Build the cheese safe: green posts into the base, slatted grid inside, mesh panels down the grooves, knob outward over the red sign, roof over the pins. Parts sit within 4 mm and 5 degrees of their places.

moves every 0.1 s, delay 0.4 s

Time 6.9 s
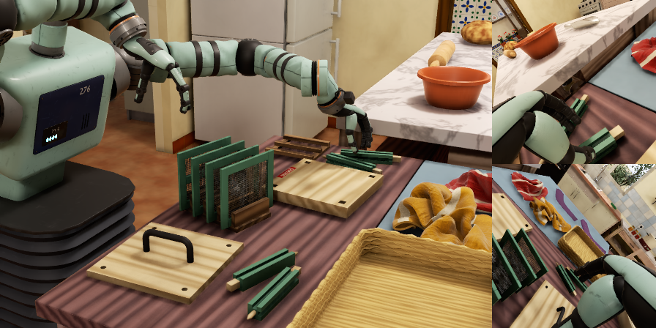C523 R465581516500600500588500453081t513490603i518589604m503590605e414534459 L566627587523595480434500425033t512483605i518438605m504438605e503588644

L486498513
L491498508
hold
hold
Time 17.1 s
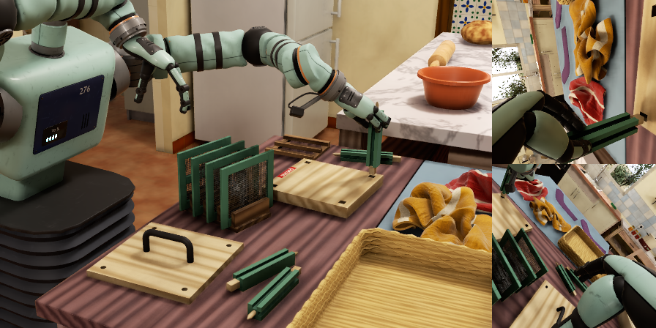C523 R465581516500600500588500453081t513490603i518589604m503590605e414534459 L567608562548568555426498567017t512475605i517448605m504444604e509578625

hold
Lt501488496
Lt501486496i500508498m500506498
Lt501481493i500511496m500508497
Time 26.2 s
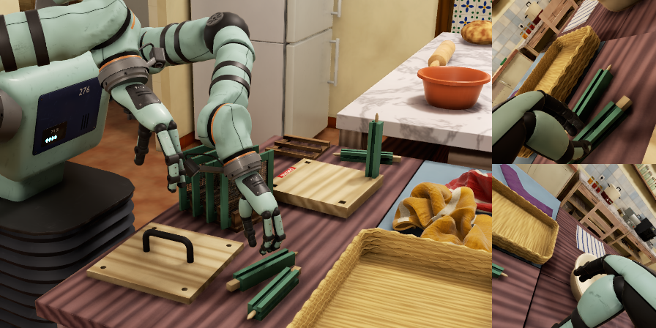C523 R472583441499600500561501421081t513490603i518589604m503590605e386549440 L507631477500600500431500573016t513475604i518447605m503446605e491561565

L493499509e499494501
L492498508t500503500i500497500m500497500
L495495505t500508500i500491500m500490500
L498492503i500491500m500490500
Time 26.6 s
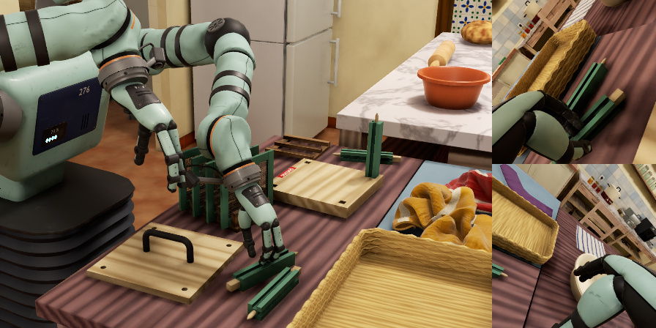C523 R472583441499600500561501421081t513490603i518589604m503590605e386549440 L506635477500600500431500573016t513475604i518447605m503446605e492563564

L499493502i500494500m500494500
Lm500499500
hold
hold
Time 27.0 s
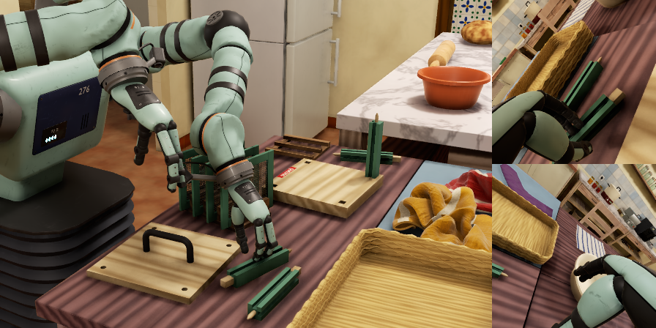C523 R472583441499600500561501421081t513490603i518589604m503590605e386549440 L504635480500600500431500573022t513478604i518444605m503443605e492559565

L504498503498500502500
L507498504496500504500
L510499505494500506500
L513498506492500507500
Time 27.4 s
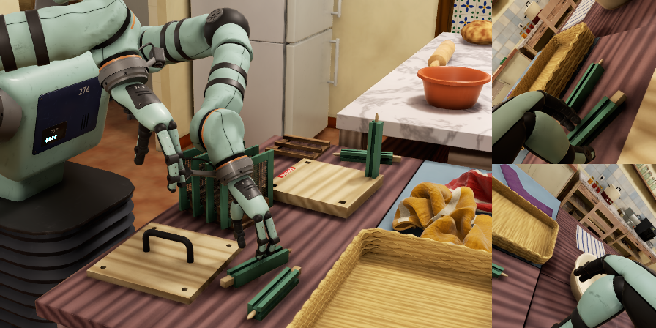C523 R472583441499600500561501421081t513490603i518589604m503590605e386549440 L504633480500600500431500573033t513483604i518438605m503438605e492559566

L514499506491500508500
L513500506492500509500
L510505505493500508500
L505511503494500506500t500497500i500503500m500503500
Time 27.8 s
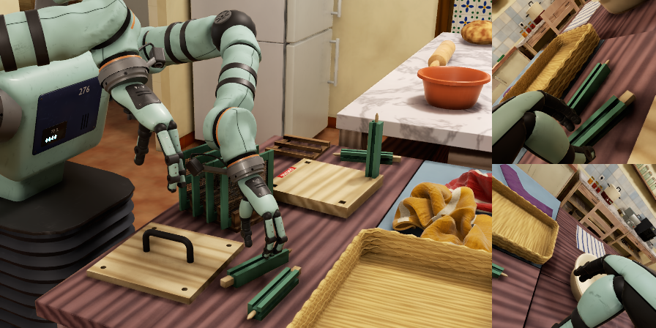C523 R472583441499600500561501421081t513490603i518589604m503590605e386549440 L507633481493600493431500573033t513483604i518438605m503438605e495560570

L502512502496500504500t500495500i500505500m500505500
L500510502497500503500i500505500m500505500
L499505502t500496500i500505500m500505500
Lt500496500i500505500m500505500
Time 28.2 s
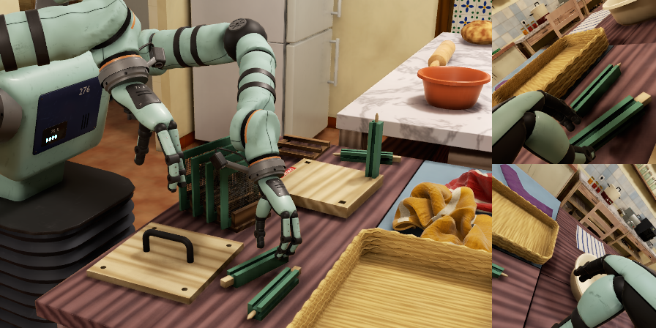C523 R472583441499600500561501421081t513490603i518589604m503590605e386549440 L512635482481596482431500573033t513483604i518438605m503438605e501566577

Lt500496500i500505500m500505500
Lt500501500i500505500m500501500
Lt500495499i500504499m500502499
Lt501487496i500507497m500503498
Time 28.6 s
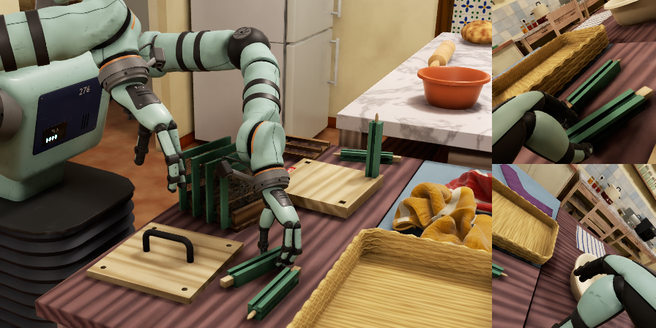C523 R472583441499600500561501421081t513490603i518589604m503590605e386549440 L513639482477595479431500573022t513478604i518444605m503444605e502570578

Lt502481494i499509496m500505497
Lm500505498
Li499511497m500506498
hold
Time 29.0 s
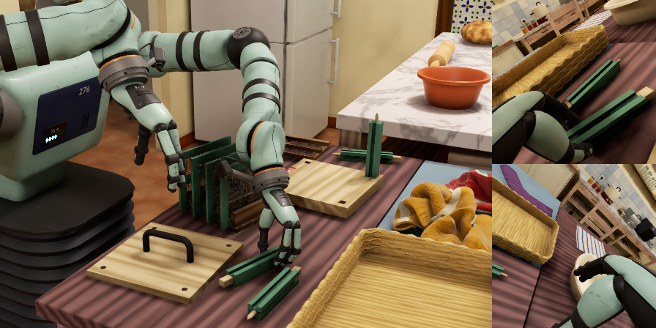C523 R472583441499600500561501421081t513490603i518589604m503590605e386549440 L513639482477595479431500573020t513478605i518447606m503446605e502570578

L499497502m501507498
L499490502
L499481501
L500471502500500499500
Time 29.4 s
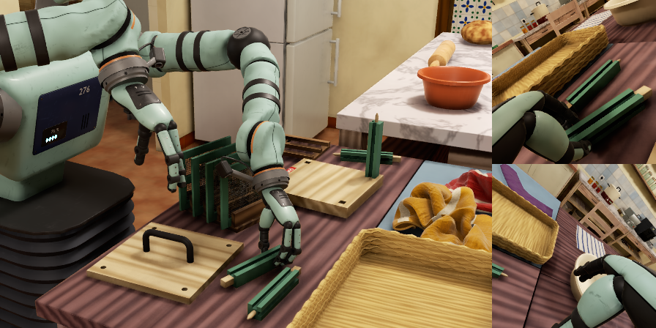C523 R472583441499600500561501421081t513490603i518589604m503590605e386549440 L513639482477595479431500573017t513475604i517446605m503446605e502570578

L501464505500502497500e498480506
L504462510500505492500
L507465514501508487500
L508475517501509485500
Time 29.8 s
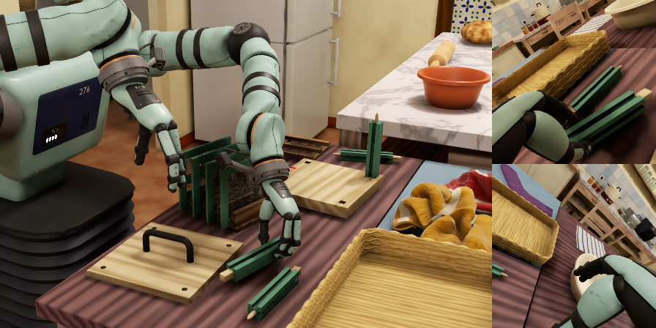C523 R472583441499600500561501421081t513490603i518589604m503590605e386549440 L513634482477595479431500573017t513476604i517446605m504446605e502568579

L509485518501510485500
L509490517501510485500
L509491517501510484500
L509491518502510484500
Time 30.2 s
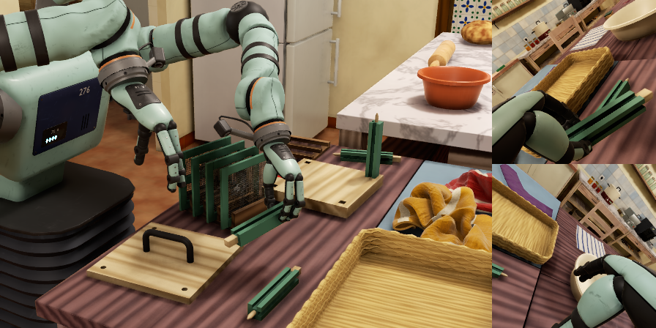C523 R472583441499600500561501421081t513490603i518589604m503590605e386549440 L516619486490598481439509579017t513476604i517446605m504446605e502558584

L509491518502510485500
L509491518501509485500
L510492518501509484500
L510492518501510484500t500484496
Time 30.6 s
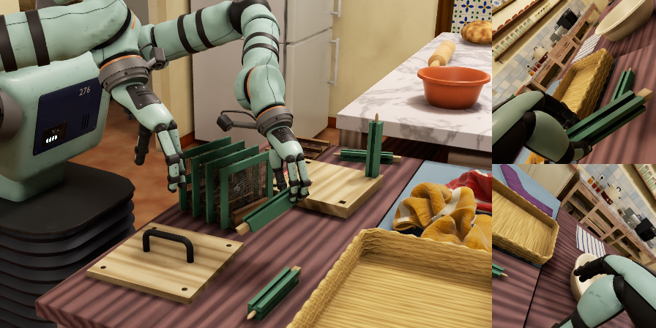C523 R473583441499600500561501421081t513490603i518589604m503590605e386549440 L521615494511598482455521587017t513476604i517446605m504446605e503554592

L509492518501510485500
L509492518501510485500
L509491518501510484500
L509491518502510484500
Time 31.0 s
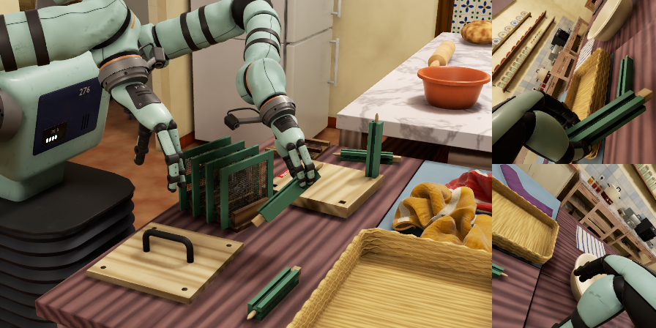C523 R472583441499600500561501421081t513490603i518589604m503590605e386549440 L526611501532593481475528593017t513476604i517446605m504446605e504554601

L510492519502510484500e499499518
L510493518501509485500
L510492518501509485500
L510493518501510484500
